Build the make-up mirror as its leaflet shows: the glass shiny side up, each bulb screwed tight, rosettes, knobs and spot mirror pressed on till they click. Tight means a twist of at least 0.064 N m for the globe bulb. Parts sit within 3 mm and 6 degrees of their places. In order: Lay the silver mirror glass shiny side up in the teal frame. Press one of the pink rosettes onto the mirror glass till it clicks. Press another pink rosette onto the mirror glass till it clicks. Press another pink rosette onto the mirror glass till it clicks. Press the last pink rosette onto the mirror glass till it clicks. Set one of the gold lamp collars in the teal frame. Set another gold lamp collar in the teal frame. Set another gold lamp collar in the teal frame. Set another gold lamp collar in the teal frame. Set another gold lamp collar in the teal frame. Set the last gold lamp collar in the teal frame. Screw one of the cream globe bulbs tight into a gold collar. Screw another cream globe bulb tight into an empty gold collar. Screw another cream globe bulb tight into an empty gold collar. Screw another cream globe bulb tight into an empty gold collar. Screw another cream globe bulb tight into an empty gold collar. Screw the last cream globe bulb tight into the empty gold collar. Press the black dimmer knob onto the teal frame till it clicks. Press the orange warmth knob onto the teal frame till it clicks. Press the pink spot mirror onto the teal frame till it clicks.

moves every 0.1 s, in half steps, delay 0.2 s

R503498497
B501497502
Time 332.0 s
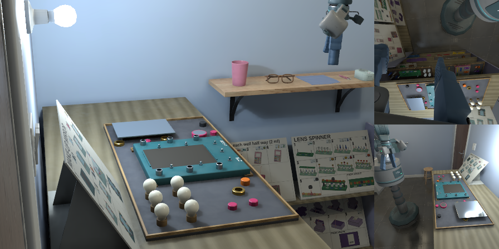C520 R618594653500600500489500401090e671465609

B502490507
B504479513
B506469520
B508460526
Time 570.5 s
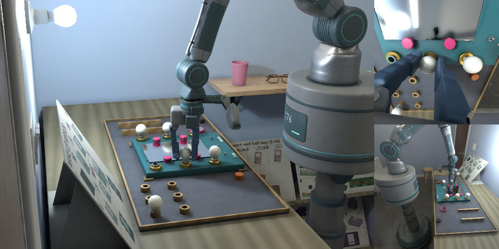C520 R504653596501600500600499497033e541502612

R501498496500526500500
R499498492500556500500
R496498489499580502500
R495498488499596502500
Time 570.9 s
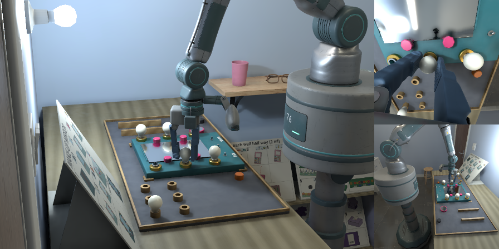C520 R504653595501600501599499483033e541503612

R492498488499602502500
R489498491499602502500
R488498493499604502500
R485498496500604503500
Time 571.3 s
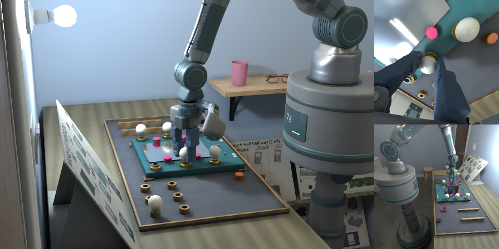C520 R503653592502600500563499422033e541503610

R486498499500602503500
R485498503500602503500
R486498507502604501500
R488498508502604501500
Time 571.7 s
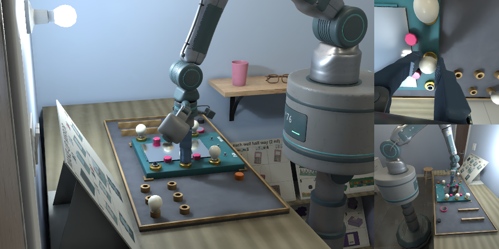C520 R500653591501600500489500401033e540505610

R490500512502602501500
R491500514502602501500
R494500516503604500500
R497500516501604498500
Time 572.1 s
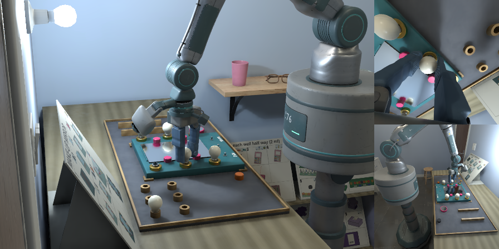C520 R497653593501600499422500438033e539505611

R500500518501604498500
R503500518501600498500
R506498515501586498500
R507498511501566498512
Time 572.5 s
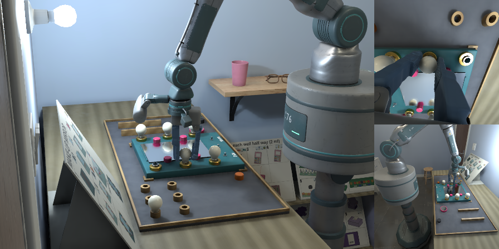C520 R496653596500600499401500513033e538505613

R505498507501536498500
R505498504
R503498503501500498500
hold
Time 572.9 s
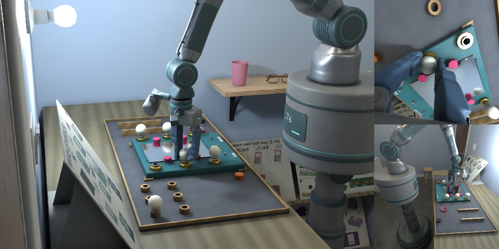C520 R496653598500600499414500551033e538505614

hold
R502498501500498500500
R499498502500488500500
R494498501500472500500
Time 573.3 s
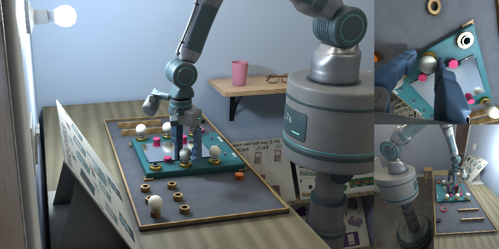C520 R496654598501600500414501551045e538505614

R491498492500442500500
R494498485500410500500
R500498482500396500500
R504496480499394502500
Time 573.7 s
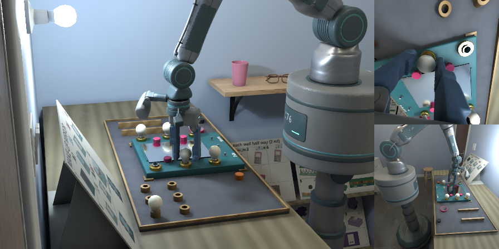C520 R495654597501600500402501520045e538506614

R508496481499394502500
R511496483499396502500
R516498487498396499500
R519498490498394499500
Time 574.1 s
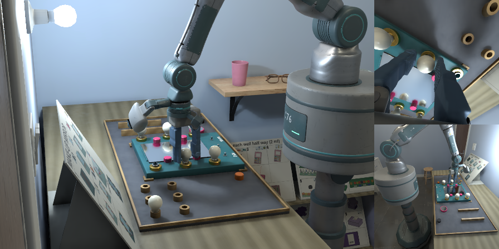C520 R495654592501600500418501443045e539506611

R522498492500394500500
R521496497499394502500
R521498499498394499500
R522498505498396499500
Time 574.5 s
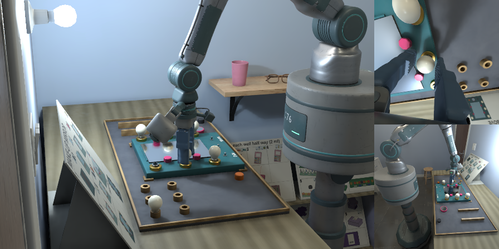C520 R499654590500600501484501401045e540505609

R521498509500396500500
R520496514500394500500
R516496516500394500500
R513498519500396500500
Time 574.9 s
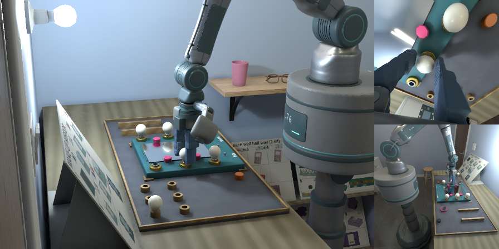C520 R504654591500600500560500420045e541504609

R508498519500404500500
R502498517500418500485
R495498512501452498500
R495498506501484498500
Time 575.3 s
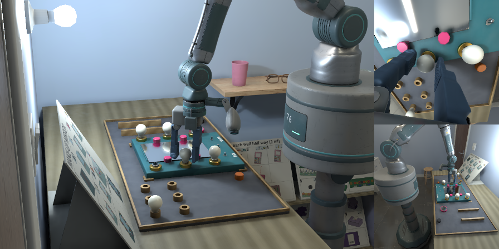C520 R505653595500600500599500483045e542502611

R500498503
R502498501500506500500
R500498497500528500500
R501498493500554500500
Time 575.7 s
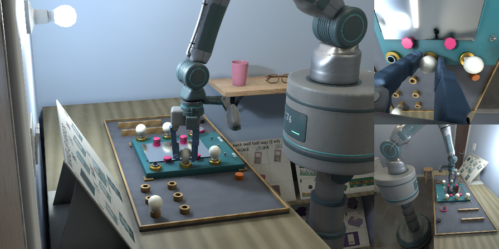C520 R504654596501600500600499497032e541503612

R498498490500580500500
R495498488500598500500
R492498488499606502500
R489498491499608502500
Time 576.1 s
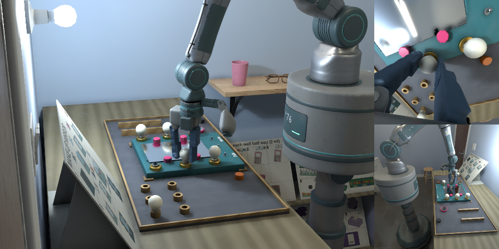C520 R504654594501600501588499452032e541503611

R488498493499608502500
R487498497499606502500
R487498500499606502500
R487498503499606502500
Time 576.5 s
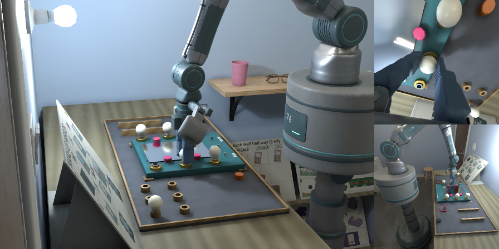C520 R501654591501600500525500403032e541504610

R486498507502606501500
R490498510502606501500
R490498512502606501500
R493498515502608501500
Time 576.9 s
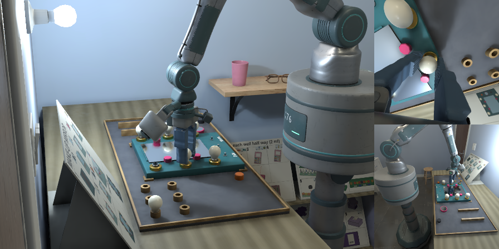C520 R498654592502600500447501415032e539506610

R496498515502608501500
R499498517502606501500
R502498517502606501500
R504498517501602498500
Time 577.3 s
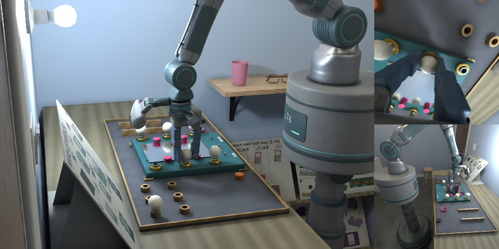C520 R496654595501600499402501481032e538506612

R505498512501576498500
R506498508503548500500
R505498504502526501500
hold
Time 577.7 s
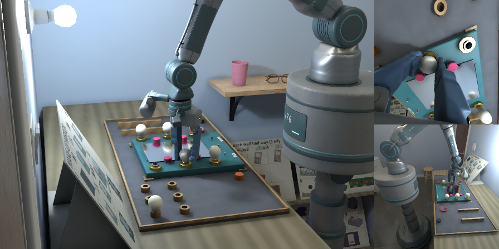C520 R496654598501600500410501544033e538506614

hold
R503498500500502500513
hold
hold
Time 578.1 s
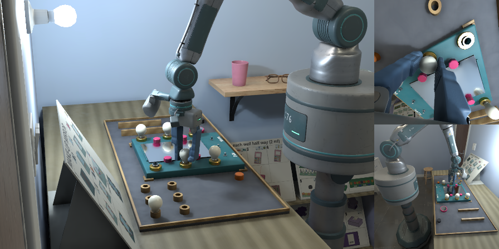C520 R496654598500600500414500550032e538505614

hold
R502498501
R500496503
R496492505
R496480505
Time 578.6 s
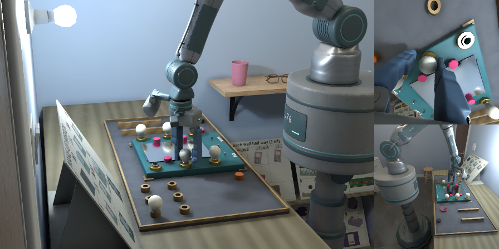C520 R496654598500600500414500551045e538505614

R497466500500498500500
R499450489500486500500
R498440475500472500500
R494446451500446500500
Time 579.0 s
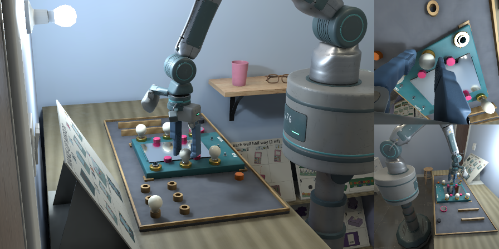C520 R495649598500600500413500549045e539503615

R490460427500420500500
R486474410500402500500
R487482403500396500500
R488486402499394502500
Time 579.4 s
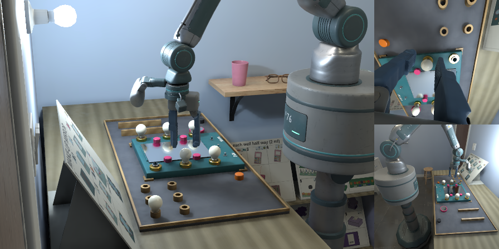C520 R493639585500600500400500504045e545498611

R488490405499392502500
R485496405500392500500
R485500405498392499500
R487504403497392500500
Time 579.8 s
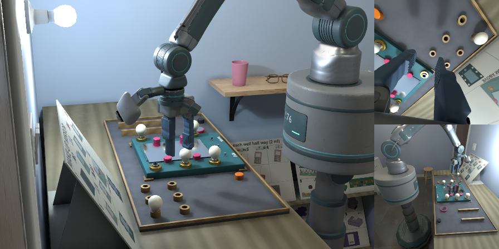C520 R490637564500600501429501429045e546503601

R487508403497394500500
R487514406497396500500
R486520413497400500500
R491528433497422500500
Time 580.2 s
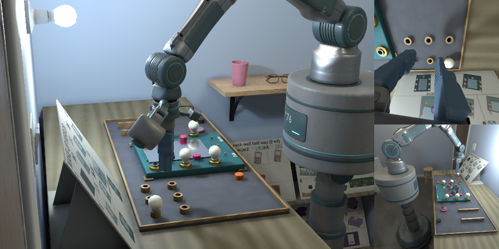C520 R487639542500600501503501400045e546514590

R494534454499446502500
R497530479499472502500
R499522494497490500500
hold
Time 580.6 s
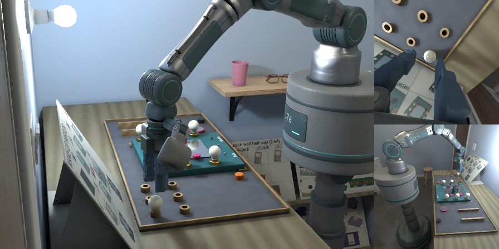C520 R484646528500600501553501415045e545528581

R502500504
hold
hold
hold
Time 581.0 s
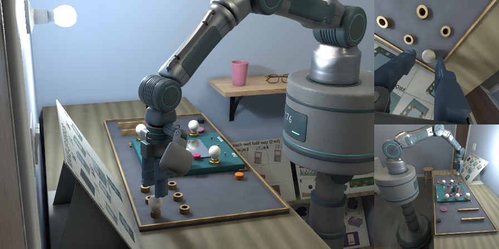C520 R484648528500600500555500416045e545531581

hold
hold
R502496504
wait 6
R500508503
R500520503
R500534503
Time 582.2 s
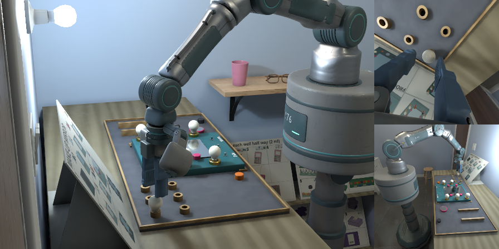C520 R484648528500600500555500416045e545531581

R499540504
R499536504
R499526504
R501514506
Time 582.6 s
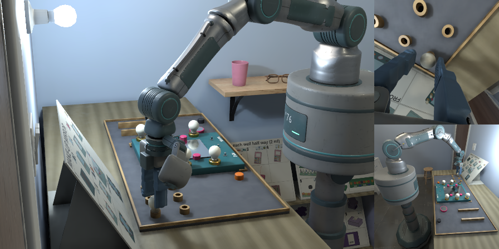C520 R484656529500600500555500416045e543536580

R501504506500500500484
hold
hold
hold
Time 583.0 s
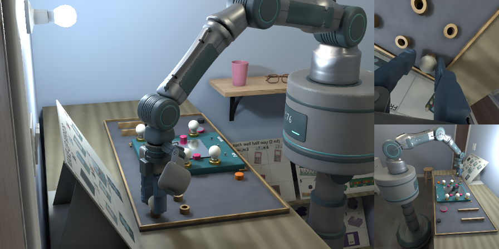C520 R483660529500600500555500416045e542539580

hold
hold
hold
R502484501
R502468504500498500500
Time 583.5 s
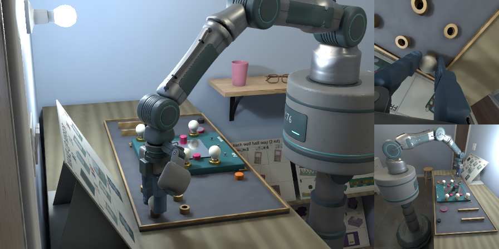C520 R483660529500600500555500416033e542540580

R502448510500492500500
R502440520500480500500
R498444540500456500500
R496458561500434500500
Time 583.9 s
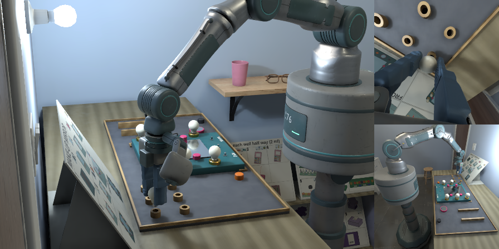C520 R483652530500600500559500419033e543535581

R493472577501418498500
R495480584503406500500
R496486587503402500500
R496488587503402500500
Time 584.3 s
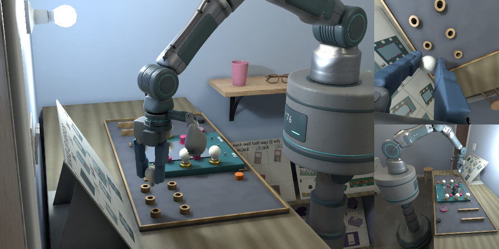C520 R482645543500600500592500460033e543522588

R493492587501402498500
R494496586501402498500
R494500586502402501500
R496502587502402501500
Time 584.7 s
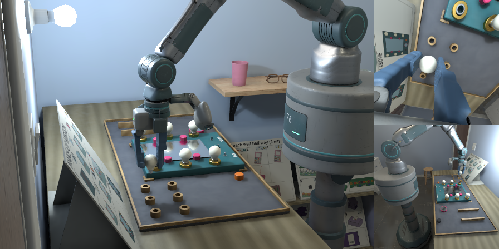C520 R481643562500600499594500534033e541514597

R494504589503402500500
R496510587503404500500
R495514581502410501500
R495514571502420501500
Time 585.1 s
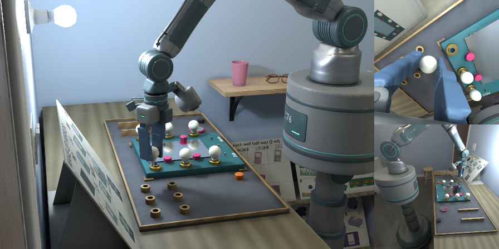C520 R479644580500600500546500589033e538510607

R496510551502442501500
R499506530502464501500
R501502514502484501500
hold
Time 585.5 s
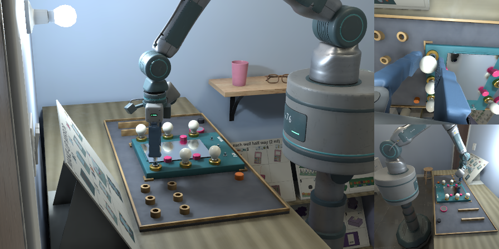C520 R478648594500600500496500600033e535509614

hold
hold
hold
R501498498
hold
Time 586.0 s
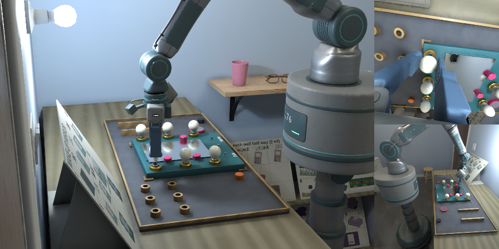C520 R478648595500600500492500600033e535509615

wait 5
R503500500
R503504500498500499500
R502508501
R502510501
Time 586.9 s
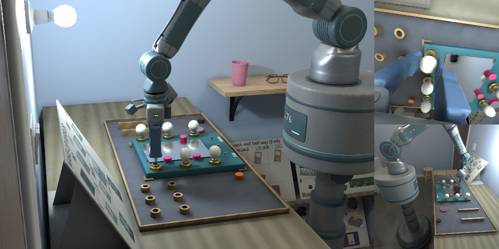C520 R478648594500600500492500600033e535510615

R502510501
R503508500
R502508501
R502506501
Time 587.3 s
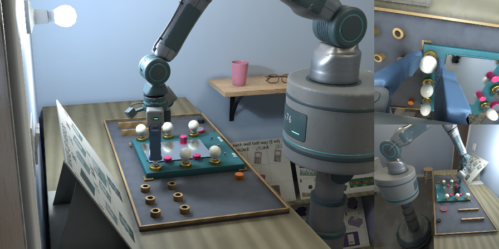C520 R478651594501600500492500600033e534512615

R502504501
hold
hold
R507500501500528500500
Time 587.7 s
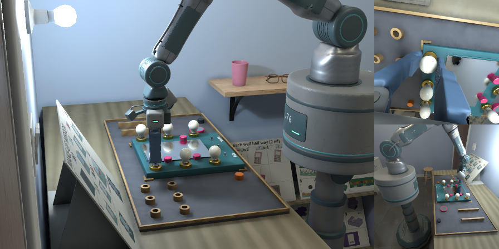C520 R478652594500600500492500600033e533513614

R511500499500560500500
R515502497498588499500
R517502496500606497500
R515500491500612497500
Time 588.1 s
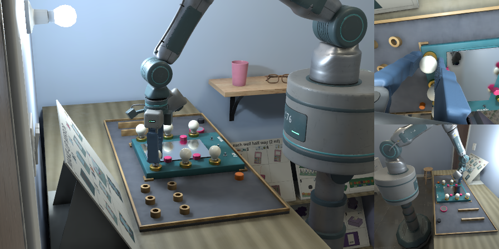C520 R479652594500600500522500598033e534512614

R515500489498614499500
R511500486498614499500
R507500485498614499500
R504500485497614500500
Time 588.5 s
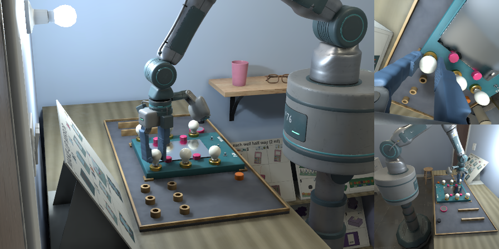C520 R482652592500600501588500548033e535511613

R500500484497614500500
R497500485497614500500
R493500486497614500500
R490500490497614500500
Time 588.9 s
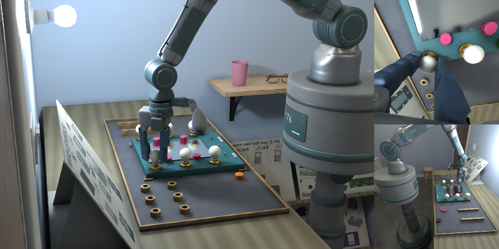C520 R482652589501600501593499464033e535512611

R488500493499614502500
R487500494500614500500
R486500499499612502500
R485500503499612502500
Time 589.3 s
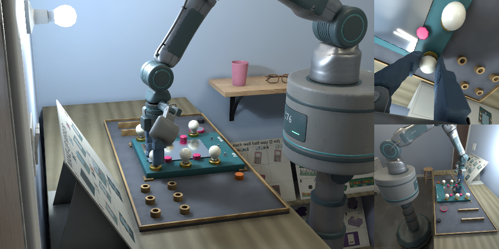C520 R480653586501600500533500406033e535514610

R486500507499614502500
R487502510502614501500
R490502512502614501500
R493500515502614501500
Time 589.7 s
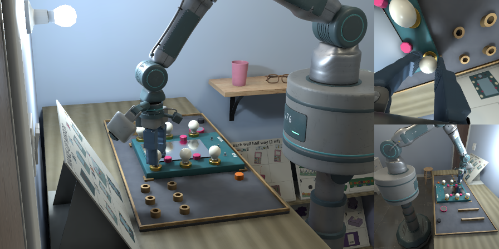C520 R476653586501600499450500413033e533515610

R496500517502614501500
R500500518502614501500
R503502518501614498500
R506502518501614498500
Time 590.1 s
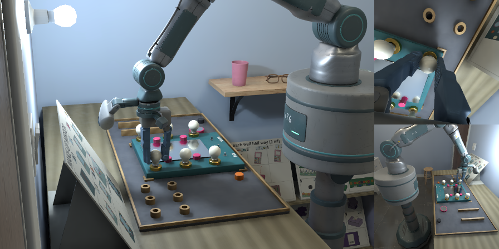C520 R474653589500600499402500482033e532516612

R509500518501610498500
R510500513501594498500
R511500509501572498512
R508500506501540498500
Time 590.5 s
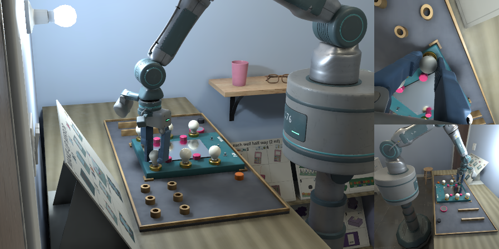C520 R475653592500600499421501561033e532515614

hold
hold
R501498498501496498500
R499498502500488500500
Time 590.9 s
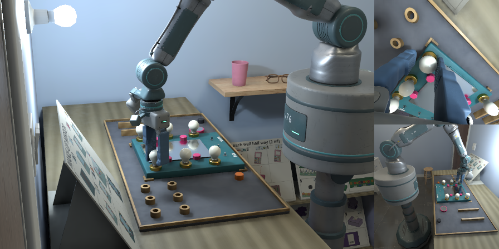C520 R476653593500600500439501579045e532515614

R493498502500474500500
R491498498500442500500
R490496490500410500500
R493496484499396502500
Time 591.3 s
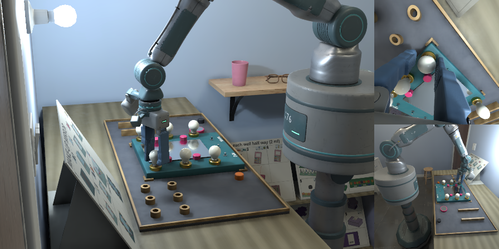C520 R474653593501600500427501569045e532515614

R497498482499396502500
R501498480499396502500
R505498481500396500500
R508496484500396500500
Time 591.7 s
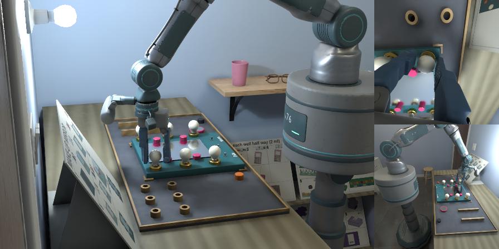C520 R473653590501600500400501498045e532517613

R513496485499396502500
R516496487497396500500
R519498490498396499500
R519498492500396500500
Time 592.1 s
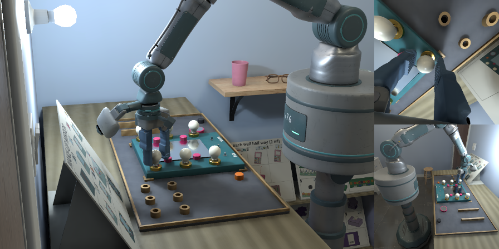C520 R475653586501600500431501427045e533517610

R521498497499396502500
R523498501497396500500
R522496505498396499500
R519496508500396500500
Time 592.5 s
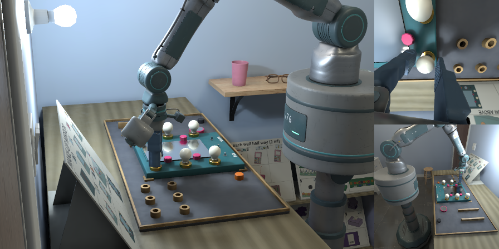C520 R479653584500600500504500400045e534515609

R518498512500396500500
R517498517500396500500
R513498519500396500500
R508496519500404500500
